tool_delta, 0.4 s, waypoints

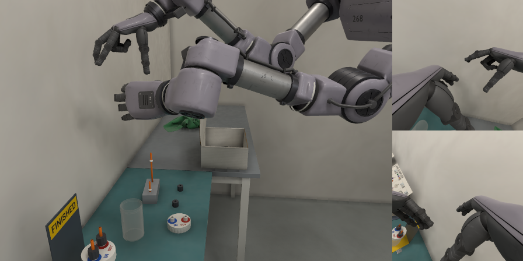R -179 85 720, -22 97 -10, -89 -24 -39, 96, tips 15 -12 123, 26 105 124, 5 106 125, -11 40 66, -27 37 60. L -110 144 659, -3 28 96, 100 0 3, 96, tips 15 12 123, 26 -105 124, 5 -106 125, -16 -106 122, -40 -102 103. Base. Camera 594, 0 33 94, 100 0 0

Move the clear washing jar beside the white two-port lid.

R499475598t500500500i500500500r500500500l500500501 L403500528500500500500t500500500i500500500m500500500r500500500 B500500500
